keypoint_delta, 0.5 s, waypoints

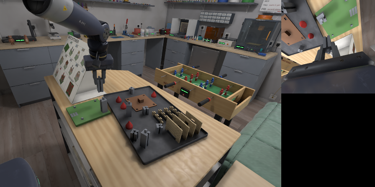R -171 291 604, -9 98 18, -90 0 -44, 23. Base. Camera 429, 3 50 87, 100 -6 0

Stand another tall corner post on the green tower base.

R469555518479499498503499493 B500500500
